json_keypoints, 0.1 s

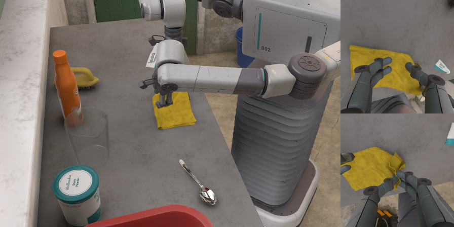R 397 -299 80, 3 1 -100, -86 -50 -3, 0, tips 0 -5 147, 12 6 147, -12 8 148. L 523 -273 63, -24 -35 -91, -52 -74 42, 28, tips 0 26 146, 12 -19 147, -12 -19 147. Camera 1332 312 843, -63 -42 -65, -55 83 -1
{"right": {"points": [393.8, -300.9, 199.6, 405.8, -294.4, 80.0, 388.5, -304.5, 79.4], "thumb": [0.0, -5.5, 146.7], "index": [11.5, 6.2, 147.2], "middle": [-11.5, 7.7, 148.5]}, "left": {"points": [551.4, -230.8, 171.4, 510.1, -290.4, 72.8, 535.0, -254.6, 52.5], "thumb": [0.0, 26.1, 145.6], "index": [11.5, -19.0, 146.9], "middle": [-11.5, -19.0, 146.9]}}

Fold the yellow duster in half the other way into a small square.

{"right": {"points": [393.7, -300.8, 199.7, 405.7, -294.3, 80.0, 388.4, -304.4, 79.4], "thumb": [0.0, -0.3, 144.7], "index": [11.5, 3.9, 146.4], "middle": [-11.5, 2.4, 146.4]}, "left": {"points": [545.2, -237.2, 163.8, 506.5, -293.0, 63.0, 526.2, -264.6, 47.0], "thumb": [0.0, 21.1, 145.6], "index": [11.5, -13.0, 146.9], "middle": [-11.5, -13.0, 146.9]}}
